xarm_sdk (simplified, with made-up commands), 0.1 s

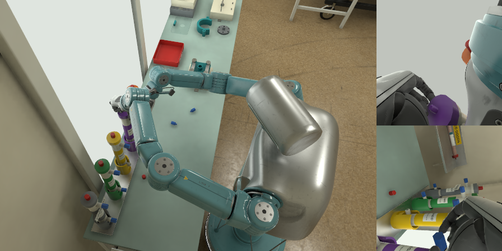R 623 -17 227, 52 15 -84, -26 97 1, 13, tips 17 26 106, 17 67 108, 6 42 70. L 667 -8 267, 0 0 -100, -98 18 0, 29, tips 15 -17 109, 16 -77 110, 6 -45 63. Base. Camera 194 563 1254, 18 -52 -83, -93 -36 3
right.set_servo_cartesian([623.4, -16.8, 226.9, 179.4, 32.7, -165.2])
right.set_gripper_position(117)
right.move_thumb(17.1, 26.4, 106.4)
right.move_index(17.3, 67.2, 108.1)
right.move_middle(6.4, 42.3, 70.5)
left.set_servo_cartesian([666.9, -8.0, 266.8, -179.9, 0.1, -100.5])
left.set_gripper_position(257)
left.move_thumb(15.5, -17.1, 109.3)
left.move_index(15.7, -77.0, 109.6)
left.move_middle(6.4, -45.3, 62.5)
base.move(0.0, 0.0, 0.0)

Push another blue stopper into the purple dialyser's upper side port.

right.set_servo_cartesian([609.6, -19.0, 226.9, 179.4, 32.6, -165.2])
right.set_gripper_position(118)
right.move_thumb(17.4, 26.1, 106.4)
right.move_index(17.4, 67.8, 108.1)
right.move_middle(6.4, 43.3, 74.5)
left.set_servo_cartesian([667.0, -7.9, 267.1, -179.8, 0.2, -100.4])
left.set_gripper_position(125)
left.move_thumb(17.5, -37.8, 103.5)
left.move_index(18.8, -57.8, 103.3)
left.move_middle(6.4, -45.3, 62.4)
base.move(0.2, 0.0, 0.0)
